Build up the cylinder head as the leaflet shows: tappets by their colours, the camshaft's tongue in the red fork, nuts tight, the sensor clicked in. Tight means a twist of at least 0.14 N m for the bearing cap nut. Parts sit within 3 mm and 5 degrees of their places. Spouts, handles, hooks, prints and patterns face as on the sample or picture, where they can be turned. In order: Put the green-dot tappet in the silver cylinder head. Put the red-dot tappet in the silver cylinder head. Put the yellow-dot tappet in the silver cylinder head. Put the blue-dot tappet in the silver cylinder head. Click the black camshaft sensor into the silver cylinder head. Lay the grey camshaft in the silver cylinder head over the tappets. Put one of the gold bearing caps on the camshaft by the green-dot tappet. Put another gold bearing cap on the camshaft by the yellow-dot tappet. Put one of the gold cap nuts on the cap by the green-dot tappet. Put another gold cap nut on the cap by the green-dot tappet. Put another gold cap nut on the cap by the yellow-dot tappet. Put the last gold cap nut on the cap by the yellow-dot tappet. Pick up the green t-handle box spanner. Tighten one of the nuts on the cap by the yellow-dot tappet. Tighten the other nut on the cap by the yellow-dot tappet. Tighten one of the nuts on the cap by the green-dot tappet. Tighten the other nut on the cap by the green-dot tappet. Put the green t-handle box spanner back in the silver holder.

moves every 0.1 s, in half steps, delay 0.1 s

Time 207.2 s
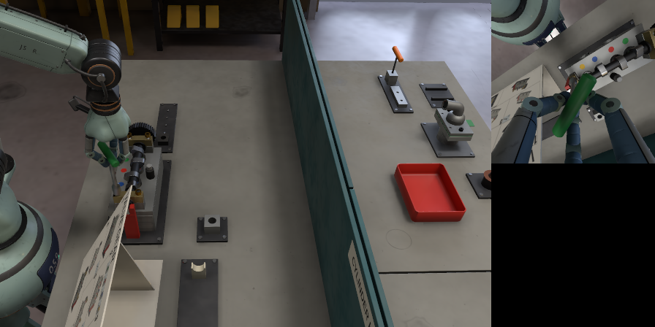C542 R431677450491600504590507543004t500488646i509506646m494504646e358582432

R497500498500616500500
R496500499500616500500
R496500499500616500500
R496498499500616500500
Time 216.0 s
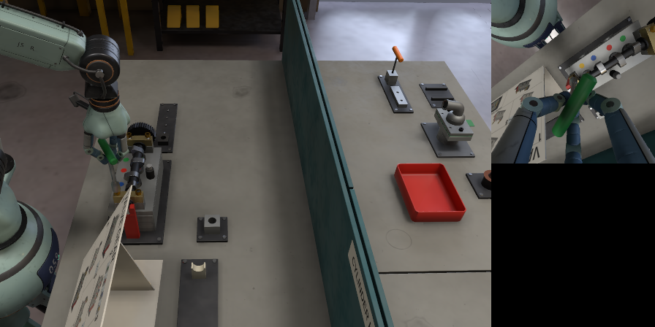C542 R431675450491600501582507557004t500488646i509506646m494504646e357582431

R499498504502384501500
R498500503500382500500
R498500503500384500500
R496498502500384500500
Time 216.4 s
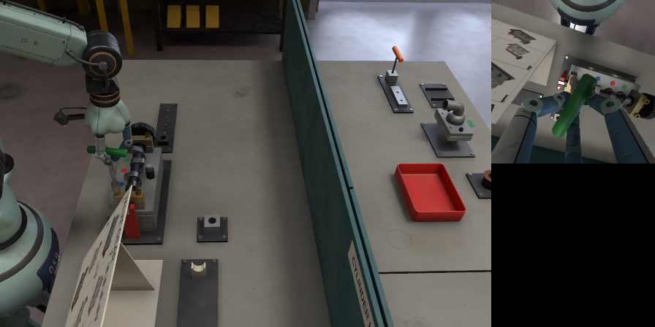C542 R430675451493600494508506600004t500488646i509506646m494504646e358582430

R497498500500384500500
R497500500500382500500
R497500500500384500500
R496498499500392500500
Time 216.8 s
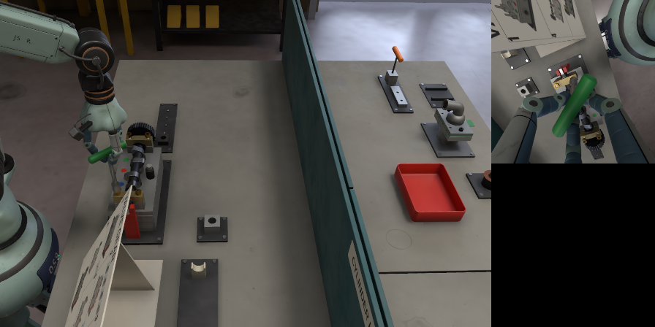C542 R430675451500600491428506569004t500488646i509506646m494504646e355582428

R496498499500432500500
R498500499500476500500
hold
R502498501
